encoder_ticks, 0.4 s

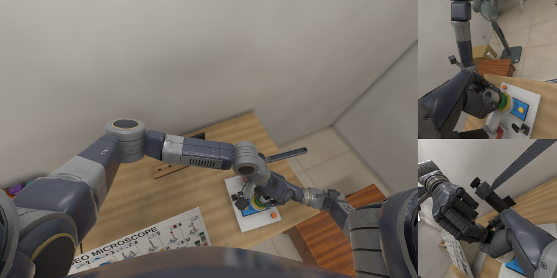R joints 103 37 -122 53 134 -90 -53, 241 -195 182, -44 89 -9, 90 44 3, 18, tips 15 23 125, 15 67 125, 7 45 63, -10 43 56, -22 42 51. L joints -6 53 -95 84 65 -47 -23, 239 -193 212, 4 0 -100, 37 93 1, 27, tips 21 -26 124, 24 -68 125, 6 -66 125, -10 -41 58, -21 -41 53. Torso joints 829. Base. Head 0 60. Camera 99 -2 853, 49 0 -87, 0 -100 0
3218,2468,655,2646,3576,1019,1448,18,15,23,125,15,67,125,7,45,63,-10,43,56,-22,42,51,1982,2654,963,3002,2793,1512,1782,27,21,-26,124,24,-68,125,6,-66,125,-10,-41,58,-21,-41,53,829,0,0,2048,2048,2734

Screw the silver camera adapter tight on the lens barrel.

3212,2470,657,2645,3574,1017,1449,3,18,56,113,20,36,113,7,45,63,-11,43,55,-22,42,51,1956,2675,980,2953,2923,1480,1598,12,12,-53,114,22,-52,120,6,-53,119,-10,-42,57,-21,-41,51,829,0,0,2048,2049,2733
